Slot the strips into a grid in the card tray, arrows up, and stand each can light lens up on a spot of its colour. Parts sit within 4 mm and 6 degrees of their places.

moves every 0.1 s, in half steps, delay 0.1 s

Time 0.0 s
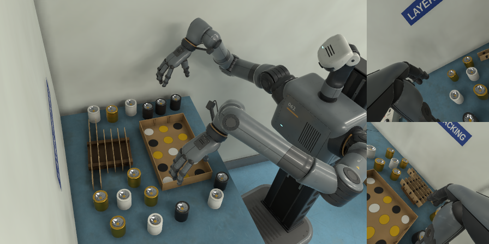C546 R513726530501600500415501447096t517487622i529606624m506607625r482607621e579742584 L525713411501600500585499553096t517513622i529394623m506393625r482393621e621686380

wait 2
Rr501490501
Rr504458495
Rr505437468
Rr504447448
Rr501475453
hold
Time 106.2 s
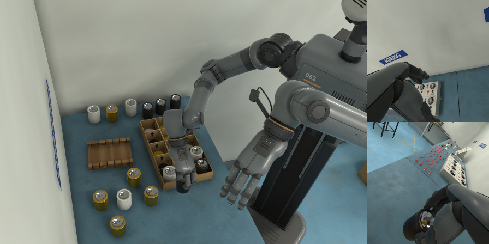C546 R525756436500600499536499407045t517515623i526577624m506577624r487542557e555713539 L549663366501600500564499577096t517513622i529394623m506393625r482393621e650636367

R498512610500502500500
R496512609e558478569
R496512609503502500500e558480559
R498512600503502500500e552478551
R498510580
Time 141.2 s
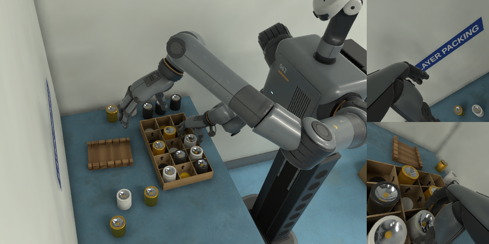C546 R534775497499600500409500542062t517507623i527586625m506586625r487540566e629725541 L489663417501600500592499539096t517513622i529394623m506393625r482393621e579636371

R485452564500506500500e507486526
R479478588500510500500e507482533
R477498601500510500500
R476506605500510500500
R475508603500510500500
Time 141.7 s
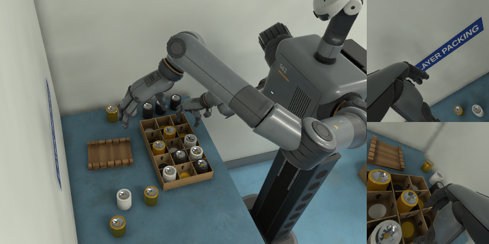C546 R529768518500600499412500548062t517507623i527586625m506586625r487541567e631721549 L489663417501600500592499539096t517513622i529394623m506393625r482393621e579636371

R478510602502510501500e502484527
R477508604502512501500e496484528
R477508604500512500500e493488525
R478510600500510500500e490490523
R477510597502508501500e488492521
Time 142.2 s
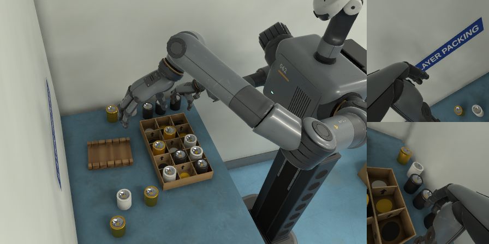C546 R523770543500600499417500556062t517507623i527586625m506586625r487541567e630717554 L489663417501600500592499539096t517513622i529394623m506393625r482393621e579636371

R480506581502508501500e488492519
R487504559
R494502533
R499500514
hold
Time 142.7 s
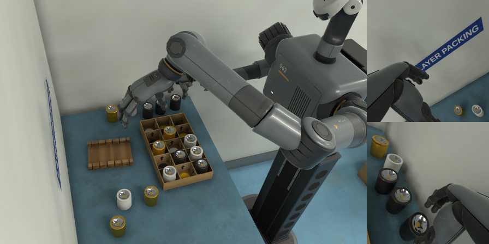C546 R518772562499600499420500560062t517507623i527586625m506586625r487541567e628715559 L489663417501600500592499539096t517513622i529394623m506393625r482393621e579636371

hold
hold
R496518499
R494536498
R495542496
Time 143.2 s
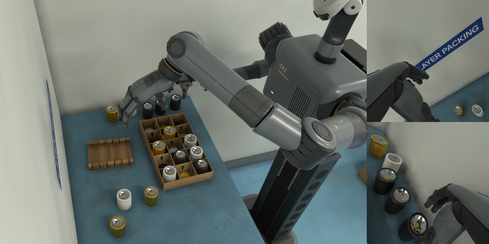C546 R518775562499600500420500560062t517507623i527586625m506586625r487541567e627717558 L489663417501600500592499539096t517513622i529394623m506393625r482393621e579636371

R497536498
R500520500
hold
hold
R500500500t500504500i500497500m500497500
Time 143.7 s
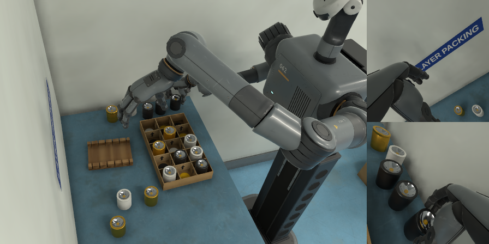C546 R517781562499600500420500560062t517507623i527586625m506586625r487541567e626718557 L489663417501600500592499539096t517513622i529394623m506393625r482393621e579636371

Rt500506500i499495500m500495500
R500500500m500495500
Rt500505500i499495500m500495500
Rt500504500i500495500m500495500
Rt500504500i500495500m500495500
Rt500501500i500499500m500499500
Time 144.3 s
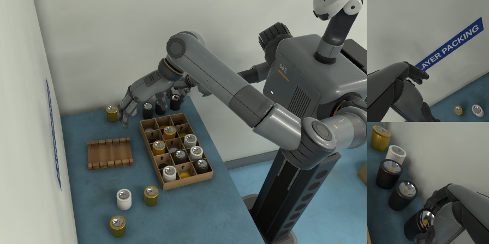C546 R517781562499600500420500560049t517513623i526579625m506579625r487541567e626718556 L489663417501600500592499539096t517513622i529394623m506393625r482393621e579636371

Rt500508500i500497500m500497499r500500499
Rt501516498i500494499m500494498r500500497
Rt501521497i499491499m500491498
R500496500t501519497m500491498r500500497
R500478500t501520496i499489498m500489497r500500497
R500456500r500500497
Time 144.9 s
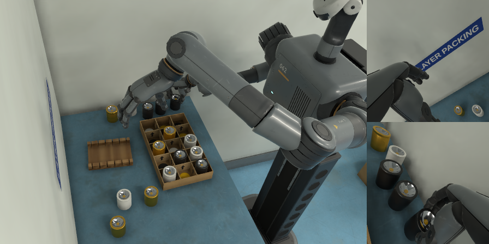C546 R517779562499600500420500560046t516516624i526578625m506578625r487541563e626718557 L489663417501600500592499539096t517513622i529394623m506393625r482393621e579636371

R502430501r500500497e506482522
R502412497t502520497i499490499r500500497e503480525
R505416471500502500500e500490513
R508432445500504500500m500489498r500501497
R512466420500504500500
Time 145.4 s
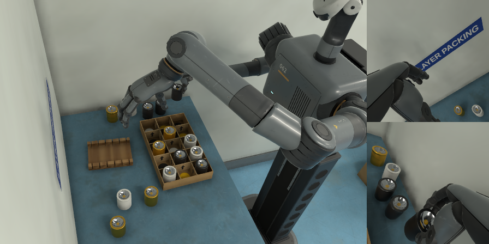C546 R518759556499600500421499561046t516515624i526577625m506578624r487541559e627715560 L489663417501600500592499539096t517513622i529394623m506393625r482393621e579636371

R514494404500504500500
R514510401501506498500t503521496r500501499e484528472
R512514407e480526474
R509512431498502499500e484522478
R507508452e491516483
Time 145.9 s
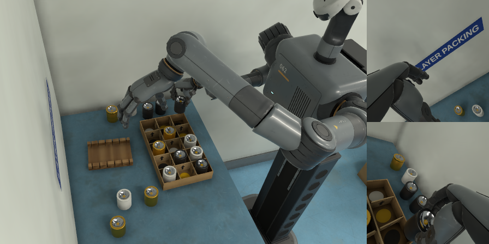C546 R522760533499600500424499564046t517515624i526577625m506578625r486542557e624722553 L489663417501600500592499539096t517513622i529394623m506393625r482393621e579636371

R504504475e496508492
Re498502499
hold
hold
hold
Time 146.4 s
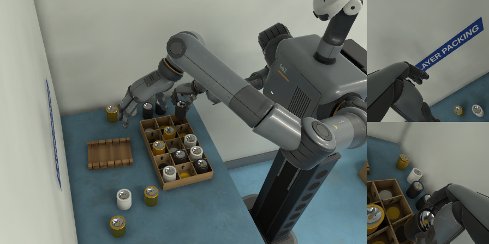C546 R522761530500600500424500564046t517515624i526577625m506578625r486542557e623723552 L489663417501600500592499539096t517513622i529394623m506393625r482393621e579636371

R500524500
R497550500
R500568500
R500572500e501500496
R500558500e498500499
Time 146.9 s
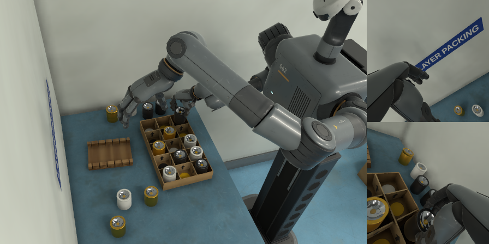C546 R522775530500600500424500565046t517515624i526577625m506578625r486542557e624723551 L489663417501600500592499539096t517513622i529394623m506393625r482393621e579636371

R500536500
R500518500
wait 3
Rt501515498i499492499m500492498
Rt500505500i500497500m500497500
Rt500499500i500501500m500501500
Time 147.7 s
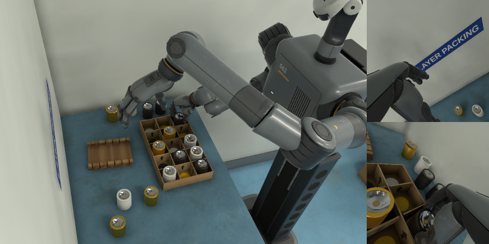C546 R522780530500600500424500565046t517515624i526577625m506578625r486542557e623723550 L489663417501600500592499539096t517513622i529394623m506393625r482393621e579636371

Rt500499500
Rt500499500i500502500m500502500
Rt500498500i500503500m500502500
Rt500495500i501506500m500506500r500499502
Rt500494500i501506500m500506500r500499505
Rt500496500r500498506
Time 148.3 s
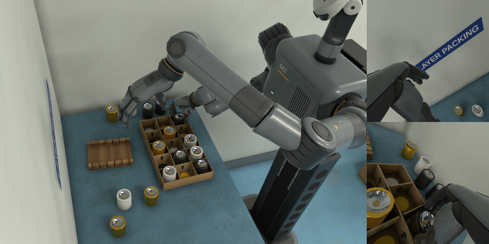C546 R522780530500600500424500565056t517510624i527583625m506583625r487542558e623723550 L489663417501600500592499539096t517513622i529394623m506393625r482393621e579636371

Rr500499506
R500496500r500499505
R500480500
R499460502r500500502
R486444517
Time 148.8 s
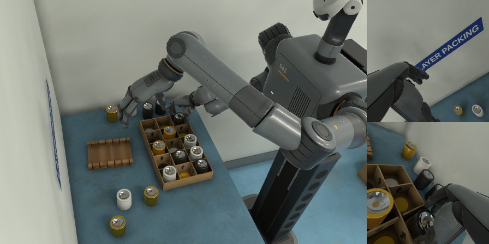C546 R522778530500600500424500564062t517507624i527586625m506586625r487540565e624723550 L489663417501600500592499539096t517513622i529394623m506393625r482393621e579636371

R470442535500498500500r500500501
R450466554500496500500e463498527
R436496569500494500500e454498533
R432512574e453498527
R437514567502496501500
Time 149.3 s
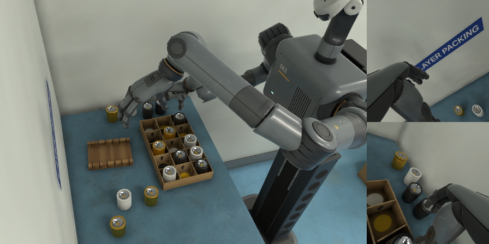C546 R510769543500600499421500562062t517507624i527586625m506586625r487540567e614723557 L489663417501600500592499539096t517513622i529394623m506393625r482393621e579636371

R452510551502496501500
R470506535
R485502516
hold
hold
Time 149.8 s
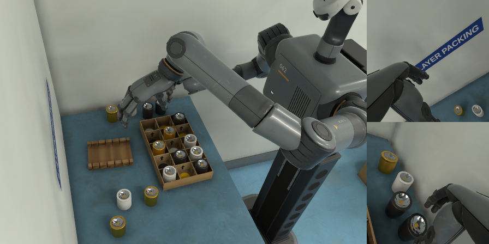C546 R500771553500600500420500560062t517507624i527586625m506586625r487540567e609723559 L489663417501600500592499539096t517513622i529394623m506393625r482393621e579636371

hold
R500522500
R498542499
R498548499
R497538500
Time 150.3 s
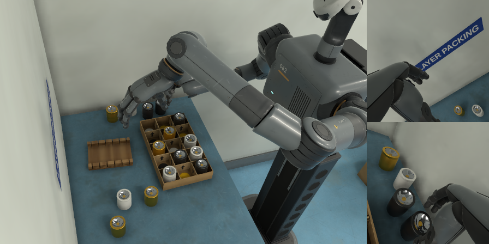C546 R500777553500600500420500560062t517507624i527586625m506586625r487540567e608723558 L489663417501600500592499539096t517513622i529394623m506393625r482393621e579636371

R500524500
hold
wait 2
Rt500502500i500498500m500497500
Rt500504500i500496500m500495500
Rt500504500i500496500
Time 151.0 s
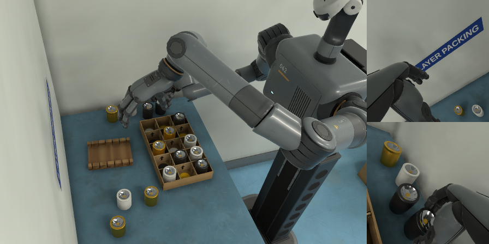C546 R500781553499600500420500560060t517508624i527585625m506585625r487540567e608724557 L489663417501600500592499539096t517513622i529394623m506393625r482393621e579636371

Rt500504500i500495500m500495500
Rt500504500i500495500m500494500
Rt500504500i500495500m500494500
Rt500504500i500495500m500494500
Rt500499500i499495500m500500499
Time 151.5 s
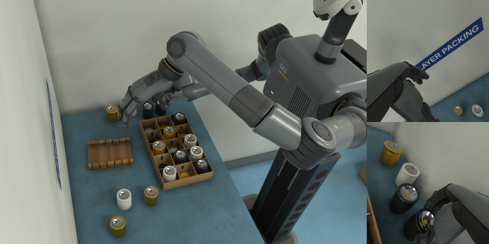C546 R500781553499600500420500560048t517513624i526578625m506577625r487540567e608724557 L489663417501600500592499539096t517513622i529394623m506393625r482393621e579636371

Rt500507499i500497499m500496498r500500499
Rt501515498i500495499m500493498r500500497
R500496500t502522497i499492499m500490498
R500480500i499491499r500500497
R500458500t501521496i499489498m500489497r500500497e500490516
R500432500m500488497r500500497
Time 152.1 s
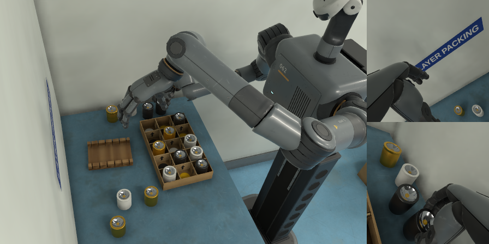C546 R500778553499600500420500560045t517514624i526577625m506576625r487540563e608724558 L489663417501600500592499539096t517513622i529394623m506393625r482393621e579636371

R500414497r500500497
R499412482500498500500
R497420459500496500500t502521497r500501497
R493448431500492500500e470506499
R490478409500488500500e463512492
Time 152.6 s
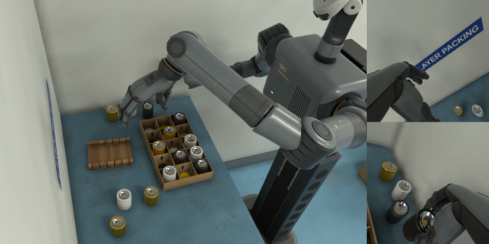C546 R500759549499600500419499559045t516514623i526576625m506576625r487540559e606723560 L489663417501600500592499539096t517513622i529394623m506393625r482393621e579636371

R488498399500488500500r500501498e461518482
R489508397498488499500
R491512399498488499500
R491510399500486500500
R490508403500488500500
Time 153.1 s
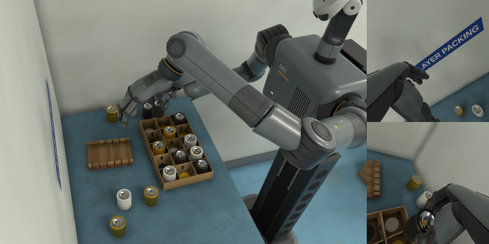C546 R497758520499600500413500549045t516514623i526576624m506575625r487542557e594728553 L489663417501600500592499539096t517513622i529394623m506393625r482393621e579636371

R491508414500490500500
R493508434
R496506453498496499500e478504483
R499502476
hold
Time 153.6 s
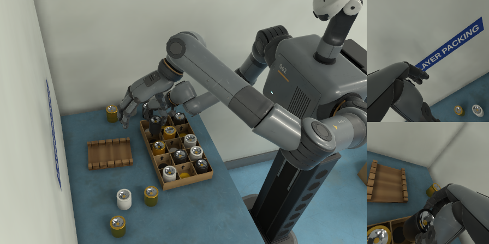C546 R495760501500600500410500543045t516514623i526576624m506575625r487542556e587731546 L489663417501600500592499539096t517513622i529394623m506393625r482393621e579636371

R502498501499500502500
hold
hold
R499524502
R499552502
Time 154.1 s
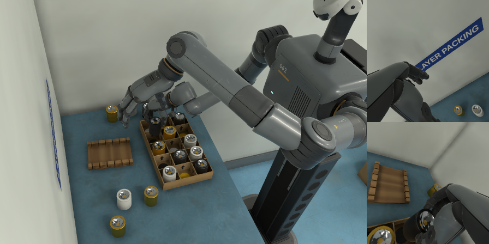C546 R495760501499600500410499543045t516514623i526576624m506575625r487542556e587731546 L489663417501600500592499539096t517513622i529394623m506393625r482393621e579636371

R500572503
R500574503
R500560500
R501538498
R501518498
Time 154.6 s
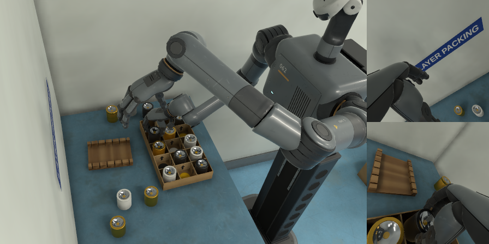C546 R495778502499600500410500543045t516514624i526576624m506575625r487542556e590732545 L489663417501600500592499539096t517513622i529394623m506393625r482393621e579636371

Rt503522497m500490498r500501500
hold
hold
hold
Rt502516498i499493499m500492498
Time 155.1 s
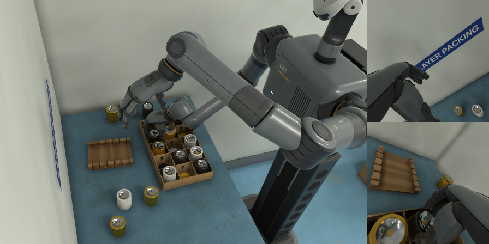C546 R495779502499600500410500543045t517514624i526576624m506575625r486543556e590732545 L489663417501600500592499539096t517513622i529394623m506393625r482393621e579636371

Rt500505500i500497500m500497500
Rt500499500i500501500m500501500
Rt500499500i500501500
Rt500499500i500502500m500502500
Rt500498500i500502500m500502500
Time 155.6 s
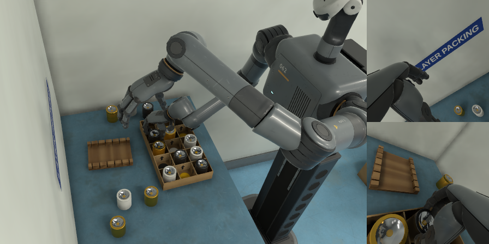C546 R495779502499600500410499543049t517512624i526578625m506577625r486543556e590732545 L489663417501600500592499539096t517513622i529394623m506393625r482393621e579636371

Rt500495500i501505500m500507500r500499502
R500500500t500494500i501507500m500509500r500499505
Rt500497500r500497506
Rm500503499r500498506
R500496500r500499505
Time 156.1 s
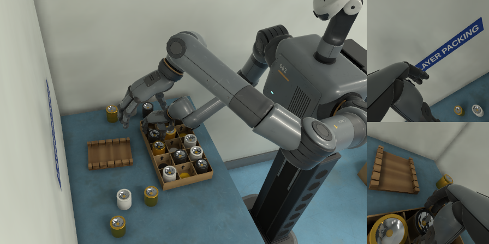C546 R495779502499600500410499543062t517507624i527585625m506586625r487540563e590732545 L489663417501600500592499539096t517513622i529394623m506393625r482393621e579636371

R500476500i500501500r500500504e494498508
R498454503t500501500
R476442517
R451444533
R429466548
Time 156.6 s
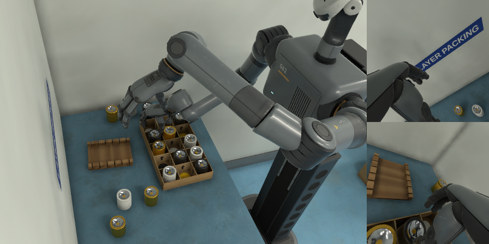C546 R489768505499600500410499543062t517507624i527586625m506586624r487540566e586731547 L489663417501600500592499539096t517513622i529394623m506393625r482393621e579636371

R416492559501502498500
R409506564e443482508
R408510565499502502500e443480508
R408510565499502502500e442478503
R409508564
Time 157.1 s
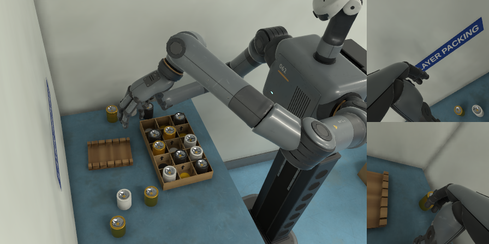C546 R465768522500600499410500544062t517507624i527586625m506586624r487540566e570726548 L489663417501600500592499539096t517513622i529394623m506393625r482393621e579636371

R412508560502502501500
R418510555
R435508543
R457506532
R480504515
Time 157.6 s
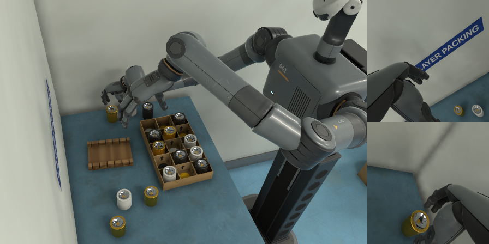C546 R446770535500600500411500545062t517507624i527586625m506586624r487540566e556720545 L488663417501600500592499539096t517513622i529394623m506393625r482393621e579636371

hold
R500498500
hold
hold
hold
R498522499
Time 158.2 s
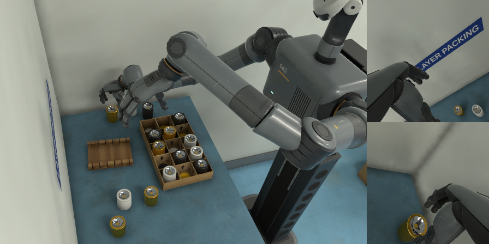C546 R445770536500600500411500545062t517507624i527586625m506586624r487540566e556720545 L489663417501600500592499539096t517513622i529394623m506393625r482393621e579636371

R497540498
R498546496
R500540497
R500524500
hold
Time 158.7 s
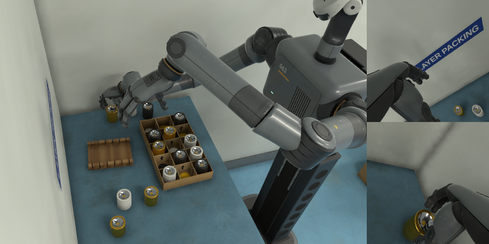C546 R444780535500600500411500545062t517507624i527586625m506586624r487540566e555721542 L489663417501600500592499539096t517513622i529394623m506393625r482393621e579636371

hold
hold
Rt500501500i500497500m500497500
Rt500504500i500495500m500495500
hold
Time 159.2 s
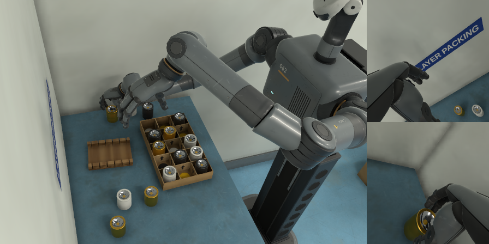C546 R444780535499600500411499545058t517508624i527583625m506584624r487540566e555721542 L489663417501600500592499539096t517513622i529394623m506393625r482393621e579636371

Rt500504500i500495500m500495500
Rt500504500i500495500m500495500
Ri500495500m500495500
Rt500504500i500495500m500501500
Rt499500500i500499500m500499500
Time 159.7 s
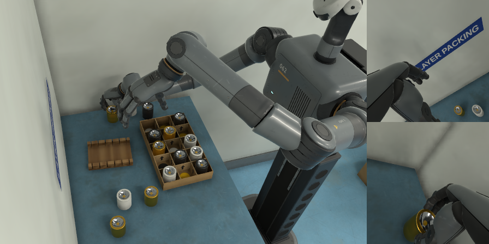C546 R444780535499600500411499545049t517512624i526577625m506578625r487540566e555721542 L489663417501600500592499539096t517513622i529394623m506393625r482393621e579636371

Rt500507499i500497499m500496499r500500499
Rt501515498i500493499m500492499r500500497
R502496501t502521497i499491499m500491498
R502480501t501519497r500500497
R500458500t501521496i499489498m500489497r500500497
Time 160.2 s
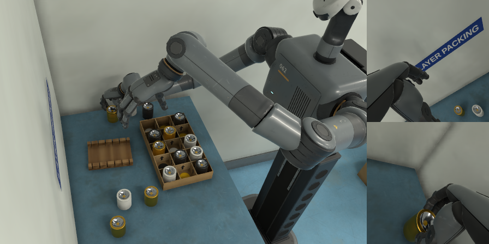C546 R445779536499600500411499545046t517515624i526576625m506578624r487540563e555721542 L489663417501600500592499539096t517513622i529394623m506393625r482393621e579636371

R500432500r500500497
R504414501r500500497e500488526
R520412498t502520497r500500497e511490531
R539420492e524498531
R565448488
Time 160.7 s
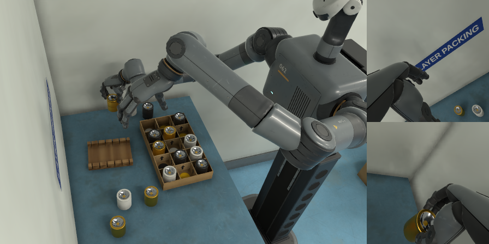C546 R449758535499600500411499545045t516515624i526576624m506577624r487540559e558719549 L489663417501600500592499539096t517513622i529394623m506393625r482393621e579636371

R588476485m500489498r500501498
R600498482
R602506481498498499500
R600510479r500502499
R600512479e584508520
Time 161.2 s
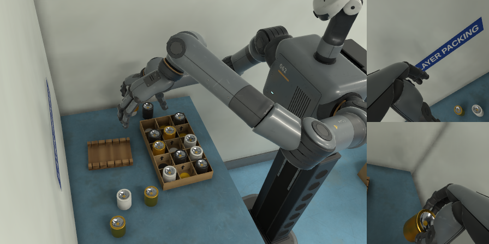C546 R474756530499600500410499544045t517514624i526576624m506577625r487542557e579724555 L489663417501600500592499539096t517513622i529394623m506393625r482393621e579636371

R599512481501498498500e582502519
R600512482e584500515
R596512481e583498511
R586510481e572494508
R567508486
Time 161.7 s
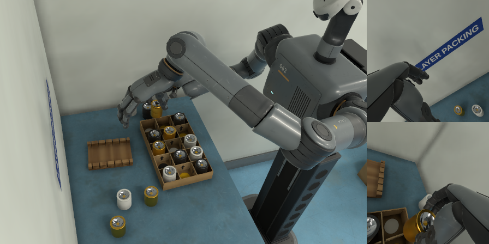C546 R500759525499600500410499543045t517514624i526576624m506577625r486543556e600724559 L489663417501600500592499539096t517513622i529394623m506393625r482393621e579636371

R545506492
R521504496
Rt503521496
hold
hold
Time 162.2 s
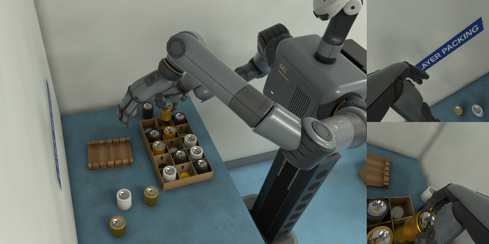C546 R506760524500600500410500543045t517514624i526576624m506577625r486543556e606723559 L489663417501600500592499539096t517513622i529394623m506393625r482393621e579636371

R498524499
R495552496500498500500
R497570498
R498576499
R500562500e502504494
